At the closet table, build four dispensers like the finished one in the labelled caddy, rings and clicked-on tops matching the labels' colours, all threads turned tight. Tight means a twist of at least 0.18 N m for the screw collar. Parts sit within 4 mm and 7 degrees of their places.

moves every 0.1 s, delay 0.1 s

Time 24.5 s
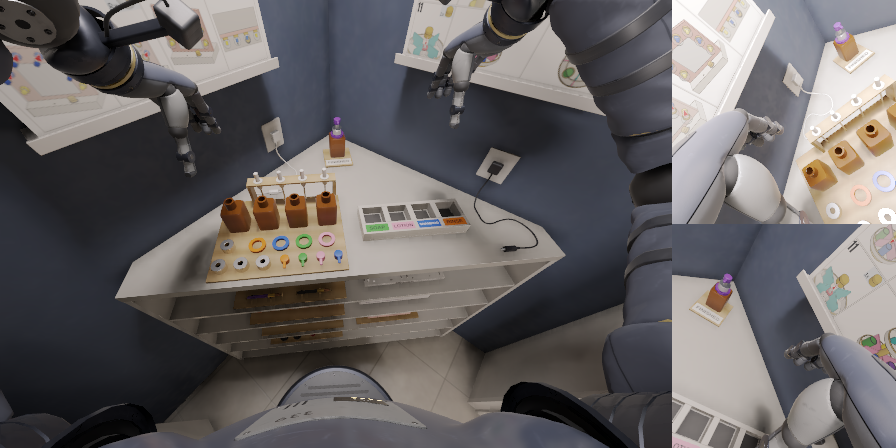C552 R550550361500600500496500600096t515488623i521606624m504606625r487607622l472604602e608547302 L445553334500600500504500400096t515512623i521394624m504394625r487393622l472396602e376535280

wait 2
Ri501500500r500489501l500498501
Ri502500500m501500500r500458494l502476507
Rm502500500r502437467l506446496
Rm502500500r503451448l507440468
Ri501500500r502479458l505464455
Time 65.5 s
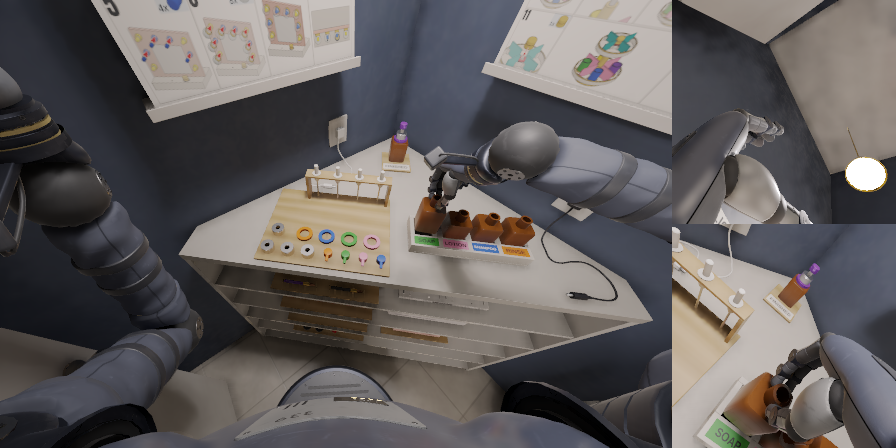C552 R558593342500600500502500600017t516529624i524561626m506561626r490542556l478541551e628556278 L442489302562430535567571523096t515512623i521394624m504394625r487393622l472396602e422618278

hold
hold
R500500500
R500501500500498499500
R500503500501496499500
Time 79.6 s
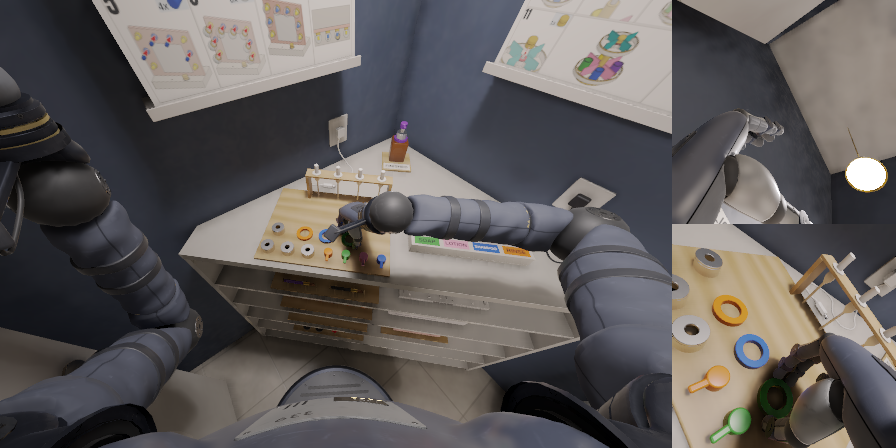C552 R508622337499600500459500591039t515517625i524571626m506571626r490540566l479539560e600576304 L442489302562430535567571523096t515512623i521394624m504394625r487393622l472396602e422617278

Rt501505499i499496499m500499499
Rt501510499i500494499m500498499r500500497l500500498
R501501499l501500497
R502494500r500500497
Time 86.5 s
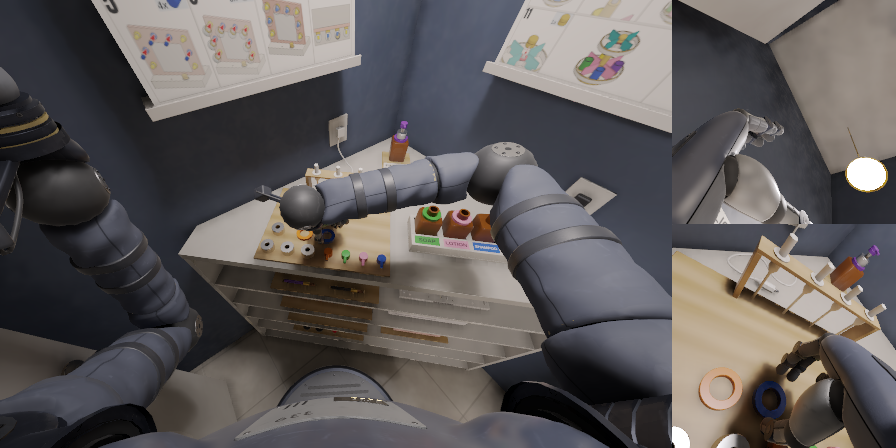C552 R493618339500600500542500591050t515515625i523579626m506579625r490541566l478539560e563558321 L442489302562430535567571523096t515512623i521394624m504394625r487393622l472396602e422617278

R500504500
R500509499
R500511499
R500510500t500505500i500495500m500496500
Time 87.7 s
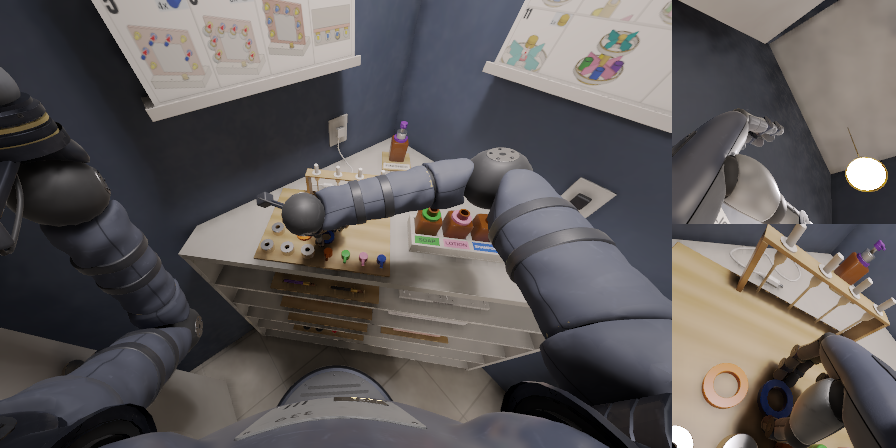C552 R493622339500600500542500591039t515517625i524571626m506571625r490541566l478539559e562560321 L442489302562430535567571523096t515512623i521394624m504394625r487393622l472396602e422617278

R500501500t501510498
R501494500i499495499r500500497l501500497
R504485500t500509499r500500497
R513472500500500499500l501501498e512478500
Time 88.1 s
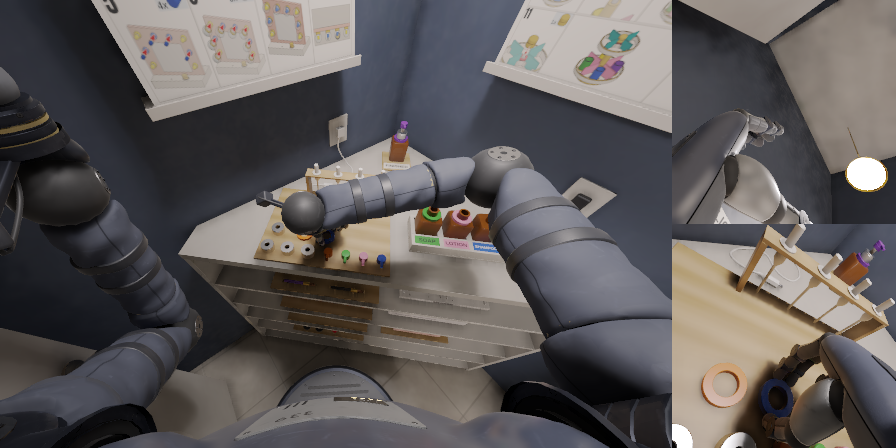C552 R494619339500600500542500591037t515519624i524571626m506572625r490540562l479539556e563558320 L442489302562430535567571523096t515512623i521394624m504394625r487393622l472396602e422617278

R525463499r500500497l500501498e522457498 Le501500499
R537464499501500499500e532451494
R546472499500500498500
R550477500500500498500t501509499r500501498l500501499
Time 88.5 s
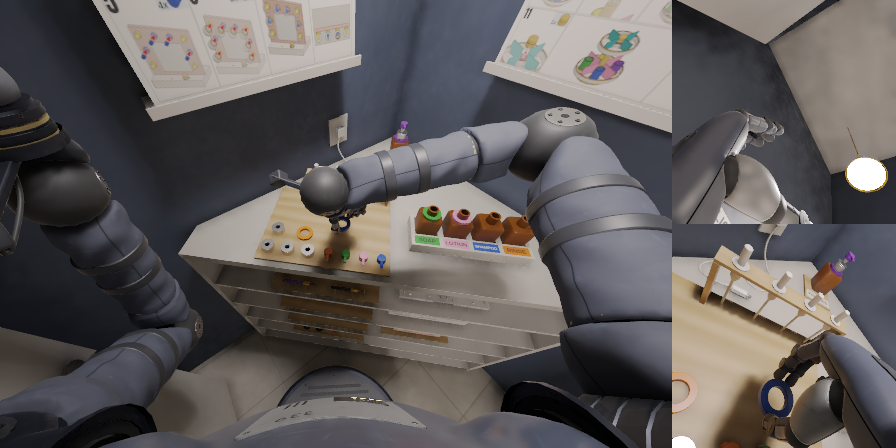C552 R508605339502600501542498591037t515519625i524571626m506572625r490540559l479540554e576541318 L442488302562430535567571523096t515512623i521394624m504394625r487393622l472396602e422617279

R552482499500500498500
R553486498500500498500
R553488498500500498500
R553489499501500498500
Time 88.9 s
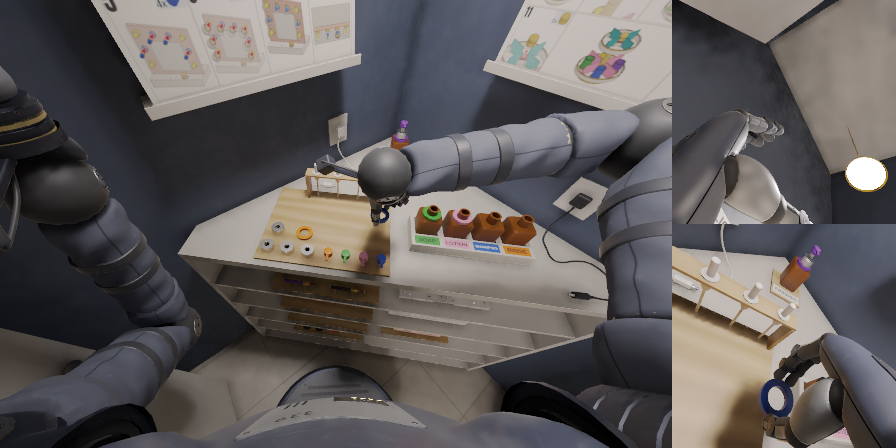C552 R531598338504600501542497591037t515519625i524571626m506572625r490541558l478541553e598538308 L442488302562430535567571523096t515512623i521394624m504394625r487393622l472396602e422617279

R554491499501500498500
R555492499500500497500
R554492499500500497500
R554492499e538502454
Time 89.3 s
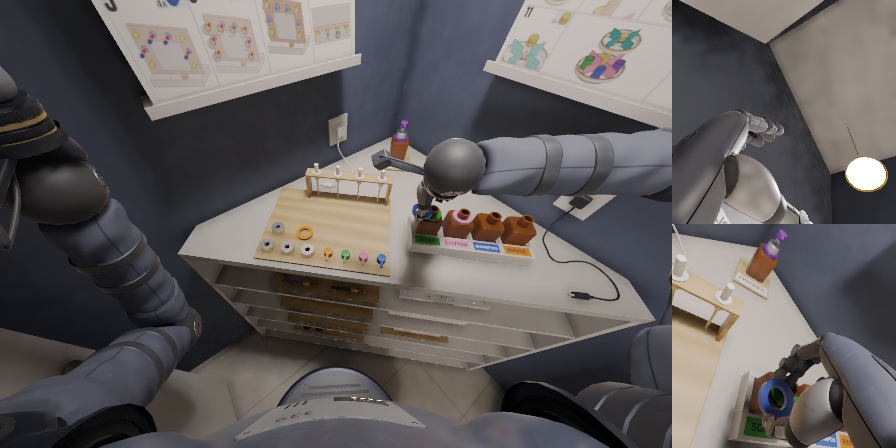C552 R554594338507600502542495591037t515519625i524571626m506572625r490541558l478541553e618538291 L442488302562430535567571523096t515512623i521394624m504394625r487393622l472396602e422617279

R553492499501500498500e537508451
R554493499501500498500
R554496499501500498500
R550499499501501498500
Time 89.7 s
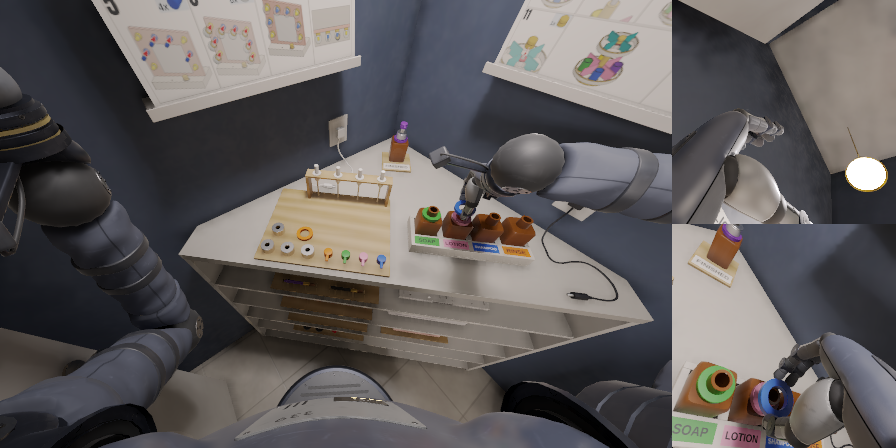C552 R578592338509600503541493591037t515519625i524571626m506572625r490541558l478541553e631544270 L442489302562430535567571523096t515512623i521394624m504394625r487393622l472396602e422618278

R543503499501501498500
R529508500500500498500
R516511500
R506508500
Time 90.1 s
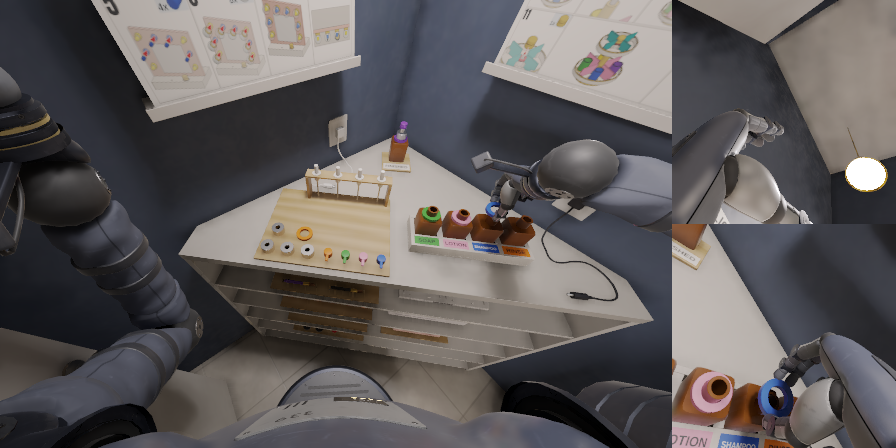C552 R591595337512599503541492591037t515519625i524571626m506572625r490541558l478541553e635548258 L442489302562430535567571523096t515512623i521394624m504394625r487393622l472396602e422618278

R502503500
hold
hold
R499503500501500500500
R499506500502500500500
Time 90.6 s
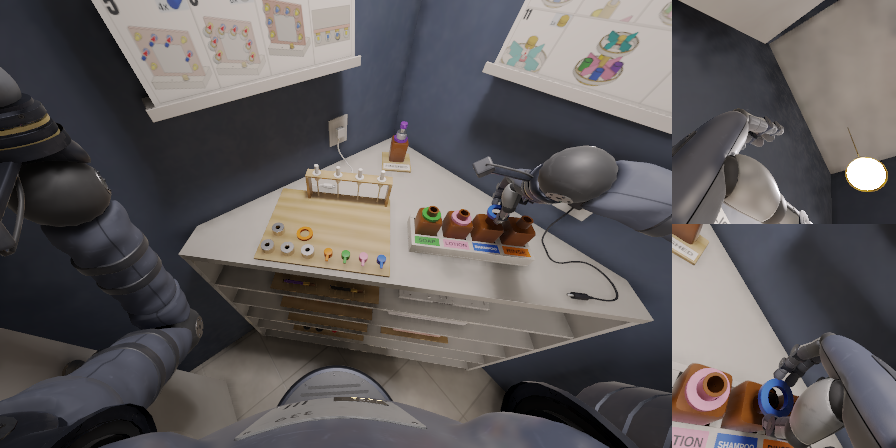C552 R592596337512599504542491591037t515519625i524571626m506572625r490541558l478541553e636548258 L442489302562430535567571523096t515512623i521394624m504394625r487393622l472396602e422618278

R500506500
R501504500
R502502500
R502502500
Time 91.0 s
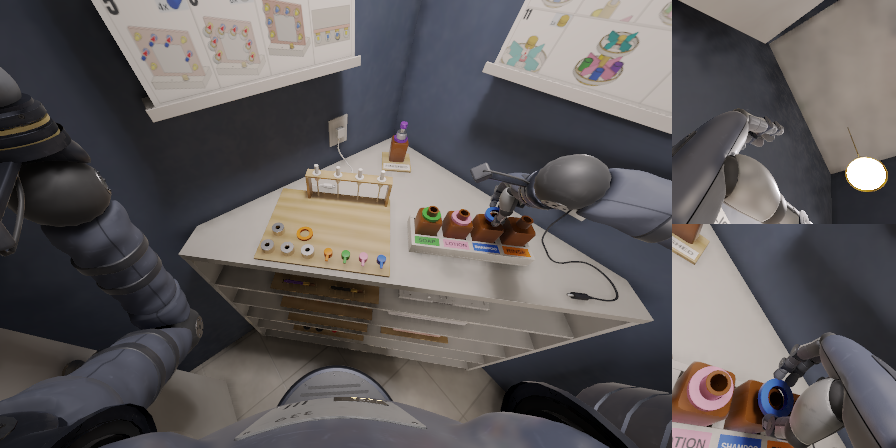C552 R592598337512599505542490590037t515519625i524571626m506572625r490541558l478541553e636549257 L442489302562430535567571523096t515512623i521394624m504394625r487393622l472396602e422618278

R502503501499500501500
R501505501499500504500
R501507500498500507500
R502509500497500509500
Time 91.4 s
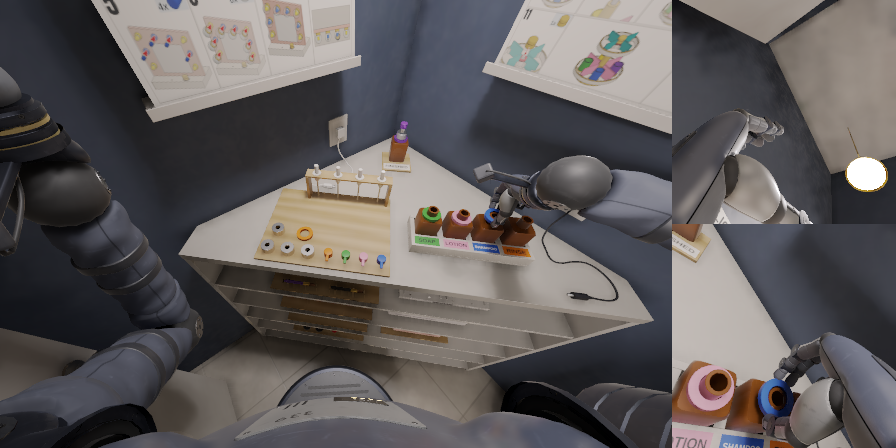C552 R592600337508600504542493591037t515519625i524571626m506572625r490541558l478541553e636549256 L442489302562430535567571523096t515512623i521394624m504394625r487393622l472396602e422618278

R501509500498500507500
R500507500
R499504500500500500500
hold
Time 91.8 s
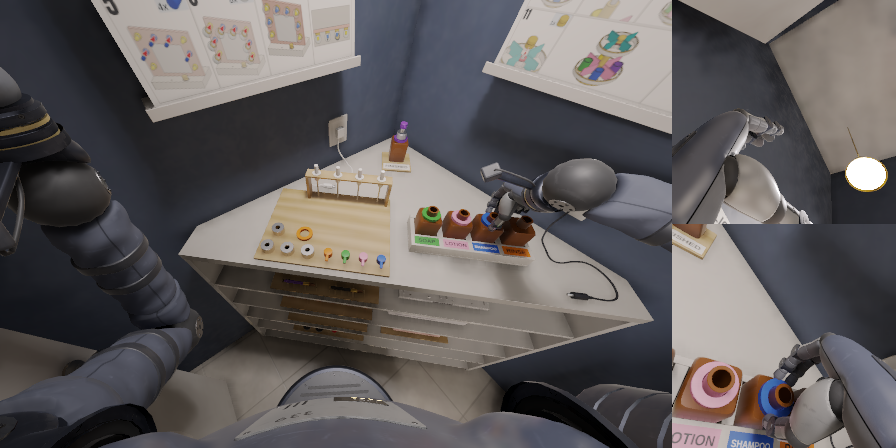C552 R592604338500600502542498591037t515519625i524571626m506572625r490541558l478541553e636550254 L442489302562430535567571523096t515512623i521394624m504394625r487393622l472396602e422618278

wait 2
Rt501504499i500498499m500498499
R500501500t499500500i500499500m500499500
Rt500499500i500501500m500502500
Rt500498500i500503500m500503500
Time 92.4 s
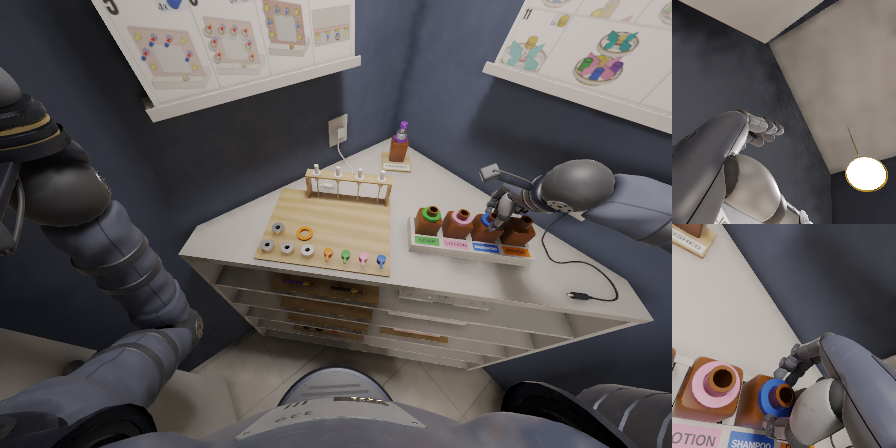C552 R592604338501600502542498591039t514518625i524572626m506572625r490541558l478541553e636550254 L442489302562430535567571523096t515512623i521394624m504394625r487393622l472396602e422618278

Rt500497500i500504500m500504500
Rt500496500i500506500m500505500r500500502l500500502
Rt500499500m500505500r500500503l501498503
Ri500502500m500504500r500500504l501498503
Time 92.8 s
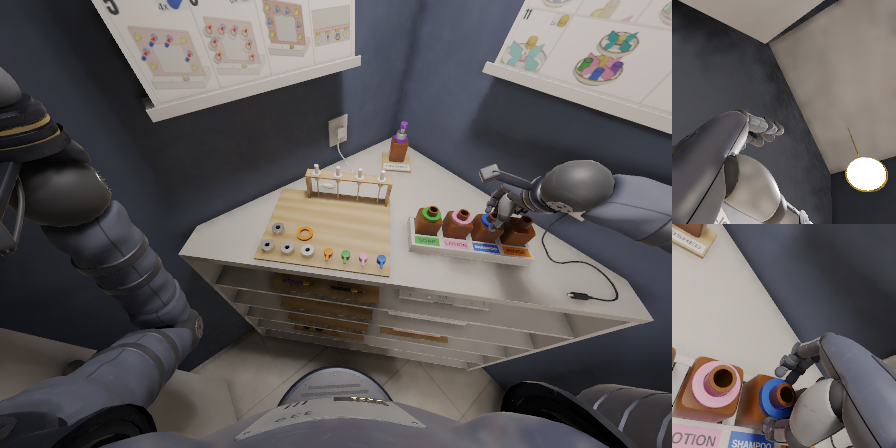C552 R592604338501600502542498591048t514514625i524577626m506577625r490541559l478541554e636550254 L442489302562430535567571523096t515512623i521394624m504394625r487393622l472396602e422618278

R500498500m500501500r500500504l501498503
R500491500t501501500m500499500l500500502
R498483500500499500500r500500502l500500502
R487475500500496500500r500500502
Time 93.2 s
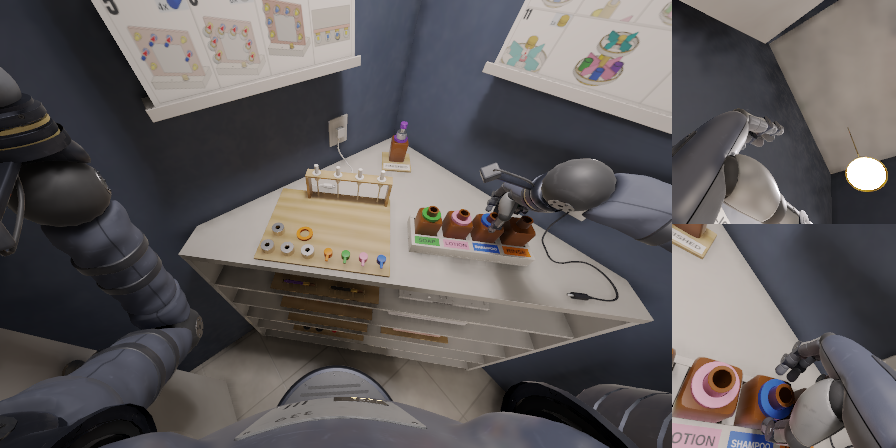C552 R592601338501600502542498591048t515515625i524578626m506578625r490541564l479539558e636549254 L442489302562430535567571523096t515512623i521394624m504394625r487393622l472396602e422618278

R474472500500492500500t500499500i500501500m500501500l500500502
R459479501499488500500r500499501
R449490502499484500500r500499501e490485531
R444499503500483500500e488485535
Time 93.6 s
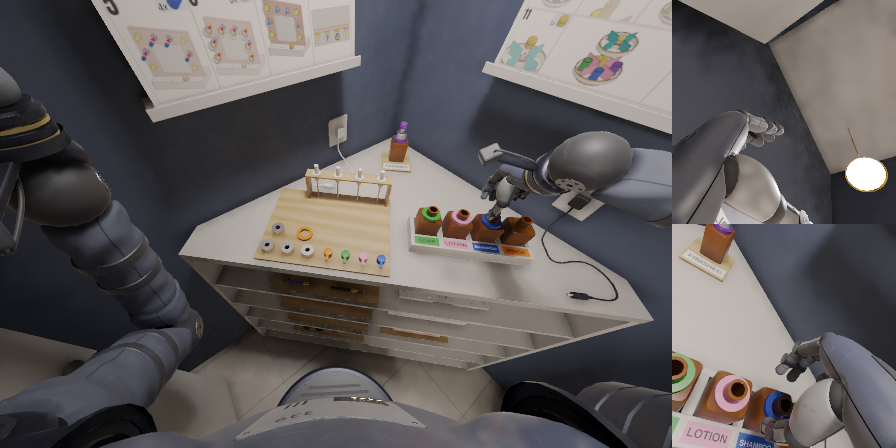C552 R579592338500600501529499596049t515515625i524579626m506579625r490540565l479539560e634545263 L442489302562430535567571523096t515512623i521394624m504394625r487393622l472396602e422618278

R444504502500483500500e484490538
R445510501500483500500e483494538
R446512502500483500500e479495539
R445513502500483501500e476496539
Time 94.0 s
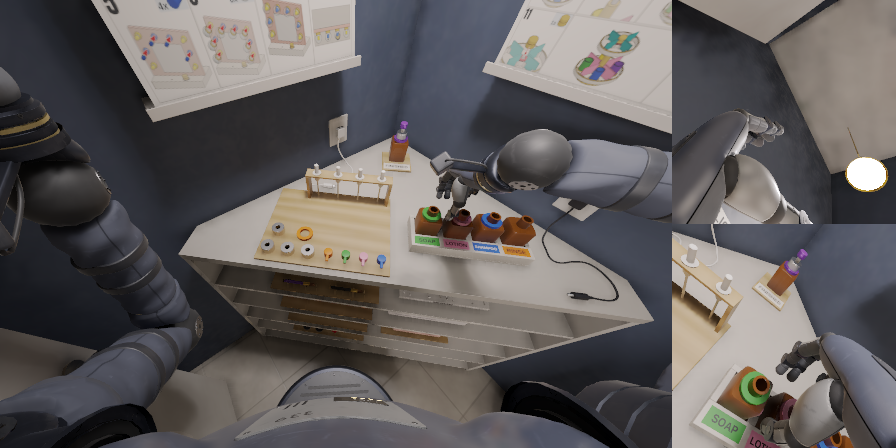C552 R556595339501600501504499600049t515515625i524579626m506579625r490540566l479539560e626542280 L442489302562430535567571523096t515512623i521394624m504394625r487393622l472396602e422618278

R445514502500483501500
R446514501500483500500
R447514501500483500500
R447514502500484501500
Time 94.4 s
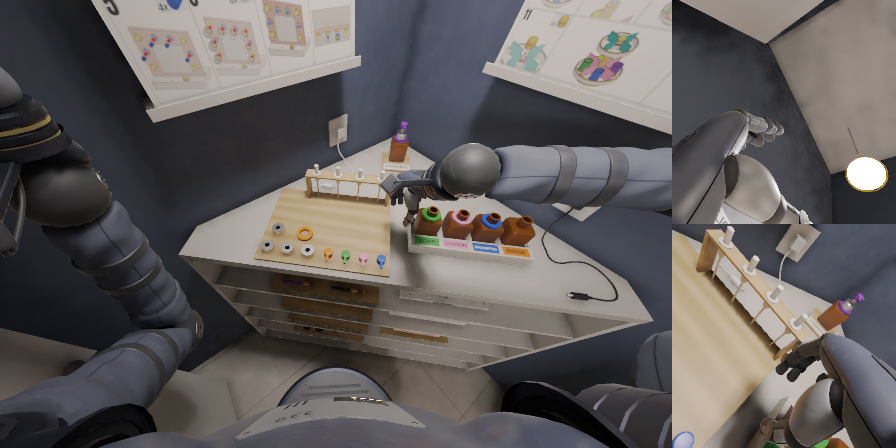C552 R532601339501600501479499598049t515515625i524579626m506579625r490540566l479539560e614542296 L442489302562430535567571523096t515512623i521394624m504394625r487393622l472396602e423618278

R446515502500484501500e463503532
R446515502500483500500
R446515502500483500500
R447515501500484501500
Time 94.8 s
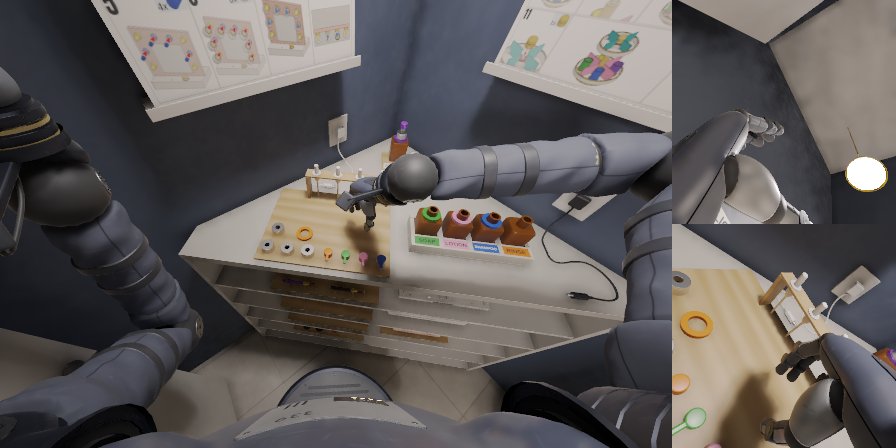C552 R509607340501600500455500589049t515515625i524579626m506579625r490540566l479539560e597544310 L442489302562430535567571523096t515512623i521394624m504394625r487393622l472396602e422618278

R447515501500484501500
R449515502500484500500
R453516502500485500500
R466515501500489501500
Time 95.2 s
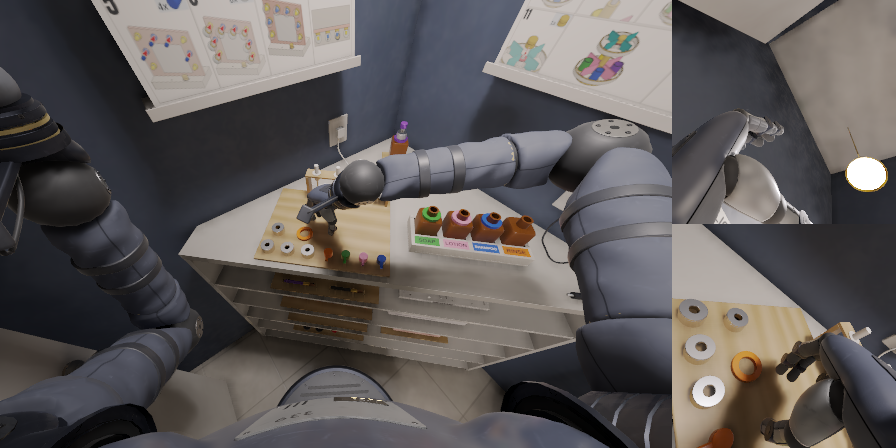C552 R486614341501600500435501576049t515515625i524579626m506579625r490540566l479539560e579548318 L442489302562430535567571523096t515512623i521394624m504394625r487393622l472396602e422618278

R480512501501494501500
R493507501
hold
R501500500500500500500
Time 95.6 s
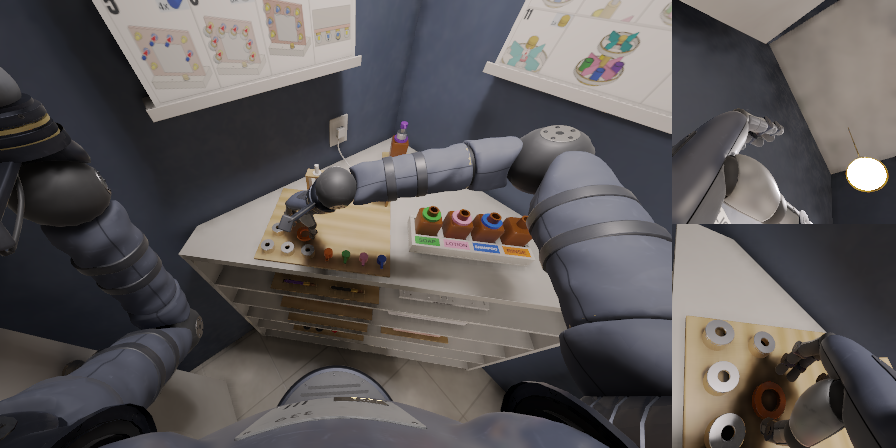C552 R478618341500600500429500571049t515515625i524579626m506579625r490540566l479539560e575551319 L442489302562430535567571523096t515512623i521394624m504394625r487393622l472396602e422618278

hold
hold
R501504501
R501508501
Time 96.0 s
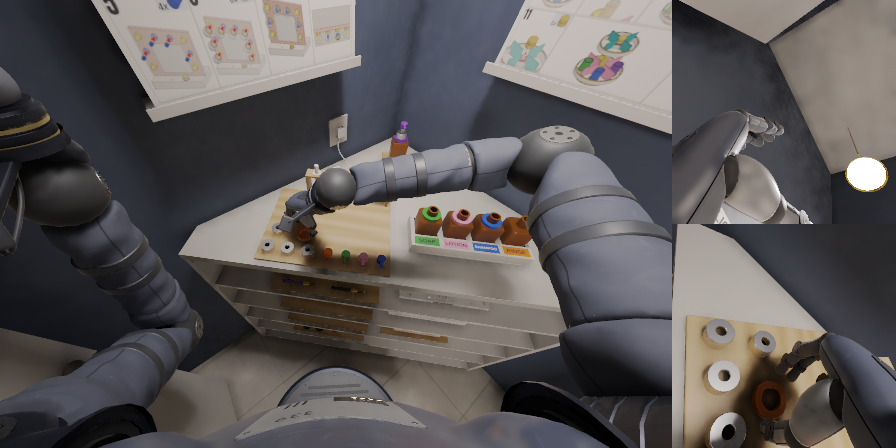C552 R479618341500600500429500571049t515515625i524579626m506579625r490540566l479539560e575551319 L442489302562430535567571523096t515512623i521394624m504394625r487393622l472396602e422618278

R501510501
R501510500t500504500i500495500m500496500
R500507500t500505500i500494500m500495500
Rt500505500i500494500m500495500
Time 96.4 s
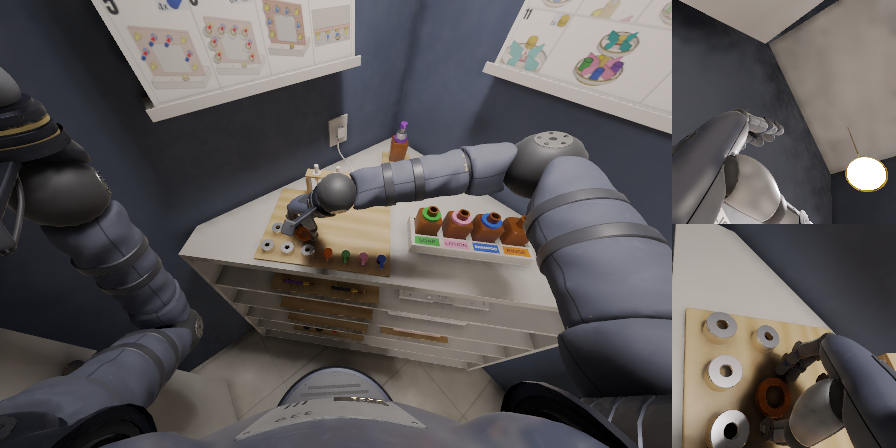C552 R479622342500600500429500571046t515516625i524577626m506577625r490540566l479539560e575553319 L442489302562430535567571523096t515512623i521394624m504394625r487393622l472396602e422618278

Rt500505500i500494500m500495500
Rt500505500i500494500m500495500
Rt500501500i500498500m500495500
Rt500504499i499497499m500499499
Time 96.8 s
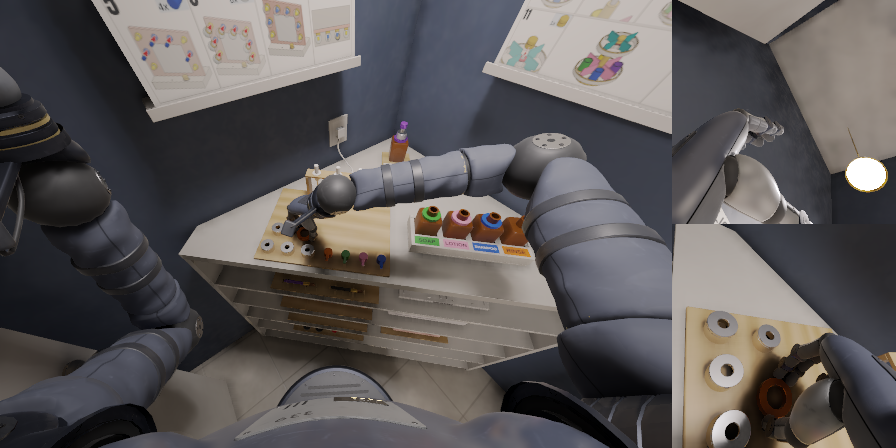C552 R479622342500600500429500571039t515517625i524571626m506571625r490540566l479539560e575553319 L442489302562430535567571523096t515512623i521394624m504394625r487393622l472396602e422618278

Rt501509498i499496499m500498499r500501498l500501498
R501502499r500500497l501500497
R501501499t501509499i500495499r500500497l501500497
R501494500m500497499r500500497l501501497
R502485500
R509470499500502500500t500507499i499496499r500500497l500500498
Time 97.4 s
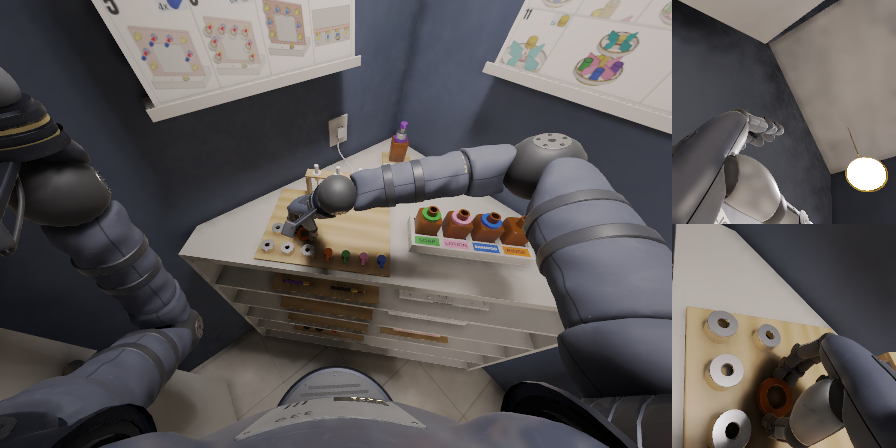C552 R479621342500600500429500571038t515519624i524571626m506572625r490540562l479540556e575551319 L442489302562430535567571523096t515512623i521394624m504394625r487393622l472396602e422618278

R519461498500505500500t500506499m500498499r500501498l500500498
R531461498501508500500e527474490
R541468497501510499500m500498500e533477486
R547476497501512499500t501507499e538482482
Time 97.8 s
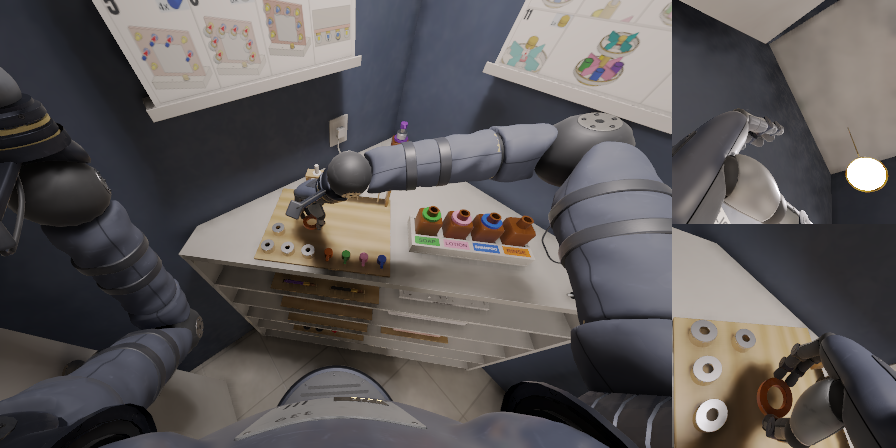C552 R489606341500600501436499577038t515518624i524571625m506572625r490541559l479540554e587542315 L442490302562430535567571523096t515512623i521394624m504394625r487393622l472396602e423618278

R550481497500513499500t501508499m500497500r499501499l500501500
R551485498500513499500m500497499l500501499
R552489498501513499500r500501498
R553492497501513499500
